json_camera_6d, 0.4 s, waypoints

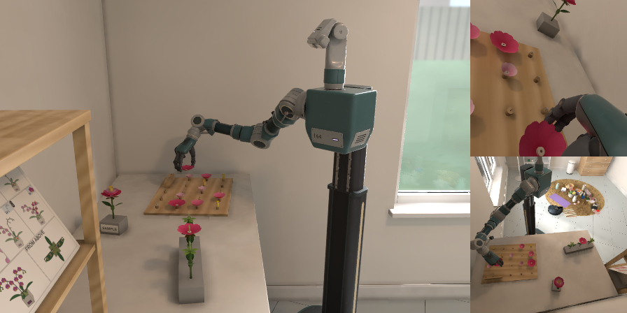R -233 50 2025, -1 96 28, -65 21 -73, 66, tips 15 6 124, 24 88 125, 6 87 125, -10 42 56, -22 41 51. Base. Camera 727, 0 -96 -28
{"arm": {"position": [-0.233, 0.050, 2.025], "rotation": [0.756, 0.193, -0.626, -0.655, 0.207, -0.727], "gripper": 0.066, "thumb": [0.015, 0.006, 0.124], "index": [0.024, 0.088, 0.125], "middle": [0.006, 0.087, 0.125], "ring": [-0.010, 0.042, 0.056], "little": [-0.022, 0.041, 0.051]}, "base": [0.000, 0.000, 0.000]}

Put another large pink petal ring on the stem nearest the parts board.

{"arm": {"position": [-0.233, 0.012, 2.014], "rotation": [0.761, 0.185, -0.621, -0.648, 0.214, -0.731], "gripper": 0.052, "thumb": [0.016, 0.016, 0.124], "index": [0.023, 0.083, 0.125], "middle": [0.006, 0.083, 0.124], "ring": [-0.010, 0.043, 0.056], "little": [-0.021, 0.041, 0.052]}, "base": [0.000, 0.000, 0.001]}
